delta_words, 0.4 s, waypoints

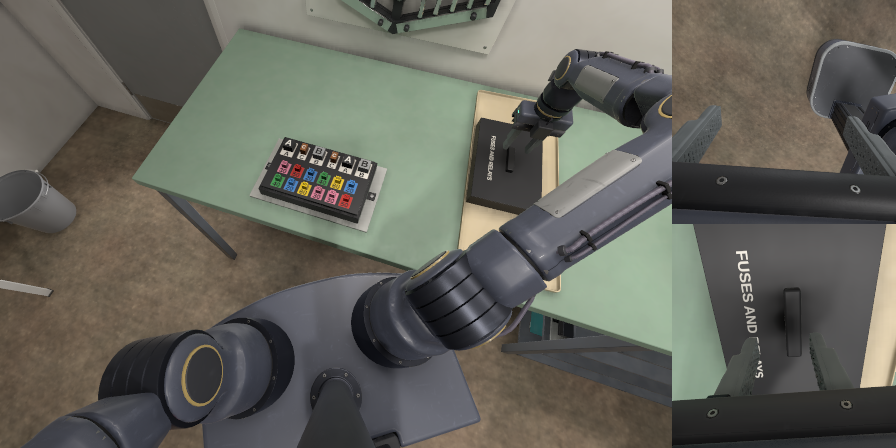R 472 639 505, -1 100 0, 97 1 -25, 45. L -496 388 16, 0 100 0, 94 0 35, 110. Base. Head -15 66. Camera 744, 0 91 40, 100 0 0

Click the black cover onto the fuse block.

R right 13 down 23 near 1 cw 2 L right 0 tipaway 0 B500500500
